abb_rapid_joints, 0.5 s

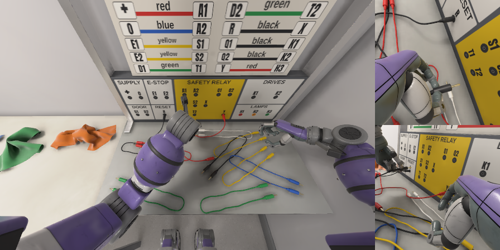R joints 14 48 10 90 109 -69 -49, 412 -311 916, 2 55 -83, 76 54 37, 12, tips 18 28 107, 18 66 107, 6 44 74, -10 40 66. L joints 36 2 -39 115 -3 -100 142, 463 -37 925, 51 -65 -57, -16 -72 68, 1, tips 18 -35 106, 19 -56 108, 7 -45 62, -10 -43 55. Torso joints 478. Base. Head 0 52. Camera 137 0 1361, 62 0 -79, 0 -100 0
T_ROB_R: MoveAbsJ [14.1,48.3,10.3,90.4,109.2,-68.7,-49.2], vmax, fine, tool0;
T_ROB_R: g_MoveTo 11.9;
T_ROB_R: Set_thumb [17.6,27.9,106.5];
T_ROB_R: Set_index [17.8,65.9,107.3];
T_ROB_R: Set_middle [6.1,43.7,74.3];
T_ROB_R: Set_ring [-10.1,40.0,66.1];
T_ROB_L: MoveAbsJ [36.3,2.2,-39.0,115.2,-3.1,-99.9,142.4], vmax, fine, tool0;
T_ROB_L: g_MoveTo 0.6;
T_ROB_L: Set_thumb [17.7,-35.2,105.9];
T_ROB_L: Set_index [19.0,-56.4,108.1];
T_ROB_L: Set_middle [6.6,-45.2,62.5];
T_ROB_L: Set_ring [-10.0,-42.9,55.1];
Set_torso [478.2];
Set_base [0.0,0.0,0.0];
Set_head [0.0,52.0];

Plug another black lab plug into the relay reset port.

T_ROB_R: MoveAbsJ [14.1,48.3,10.4,90.4,109.3,-68.7,-49.2], vmax, fine, tool0;
T_ROB_R: Set_thumb [18.0,27.6,106.3];
T_ROB_R: Set_index [17.7,66.0,107.3];
T_ROB_R: Set_middle [6.0,43.7,73.7];
T_ROB_R: Set_ring [-10.1,40.2,65.3];
T_ROB_L: MoveAbsJ [55.1,-4.5,-43.3,92.5,7.9,-101.3,155.4], vmax, fine, tool0;
T_ROB_L: g_MoveTo 0.0;
T_ROB_L: Set_thumb [19.7,-55.2,93.9];
T_ROB_L: Set_index [23.0,-36.4,94.1];
T_ROB_L: Set_middle [6.6,-44.4,62.7];
T_ROB_L: Set_ring [-10.0,-43.0,55.1];
